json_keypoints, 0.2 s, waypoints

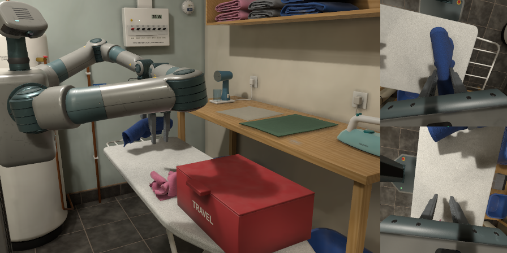R 500 -97 992, 0 14 -99, 100 0 0, 39. L 545 154 985, 0 -1 -100, -34 94 -1, 38. Base. Camera 38 -1261 1369, 44 86 -25, 89 -46 -2
{"right": {"points": [499.7, -113.7, 1110.4, 470.8, -97.3, 991.5, 529.3, -97.2, 991.7]}, "left": {"points": [544.8, 155.7, 1104.9, 534.7, 181.4, 984.6, 554.5, 126.7, 985.3]}, "base": [0.0, 0.0, 0.000]}

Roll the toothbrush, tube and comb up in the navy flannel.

{"right": {"points": [499.6, -114.3, 1109.9, 470.8, -97.0, 991.0, 529.3, -96.9, 991.3]}, "left": {"points": [544.4, 148.1, 1106.7, 542.1, 175.3, 986.6, 547.4, 119.9, 986.8]}, "base": [0.0, -0.1, 0.000]}
